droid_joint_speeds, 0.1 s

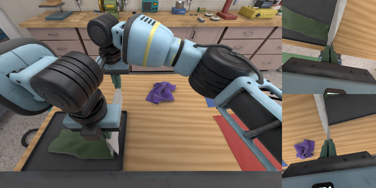R joints 114 -8 -80 64 87 -100 -108, 500 96 1038, -1 -1 -100, 0 100 -1, 3. L joints 113 32 -77 137 101 -98 106, 292 101 1036, 0 -1 -100, 0 -100 1, 2. Torso joints 446. Base. Head 0 49. Camera 169 -1 1357, 66 0 -75, 0 -100 0

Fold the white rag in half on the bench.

[0.00, 0.02, 0.00, 0.02, 0.00, 0.00, 0.00, 0.95, 0.00, -0.02, -0.01, -0.02, 0.00, 0.00, 0.01, 1.00, 0.000, -0.028, -0.100, 0.01, 0.00, 0.00]
